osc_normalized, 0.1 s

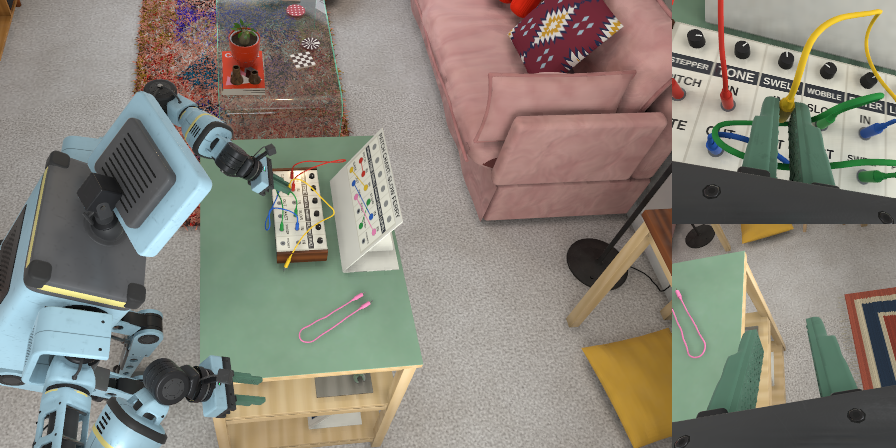R 459 -377 1068, 81 7 -58, 9 -100 1, 34. L 573 321 875, 74 1 -67, 1 -100 0, 9. Base. Camera 458 -878 2350, 14 58 -81, 99 -12 8

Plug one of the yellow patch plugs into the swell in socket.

[0.000, 0.000, 0.000, 0.000, 0.000, 0.000, 0.39, -0.002, -0.002, -0.024, 0.000, 0.000, 0.000, 1.00, 0.000, 0.000, 0.000]
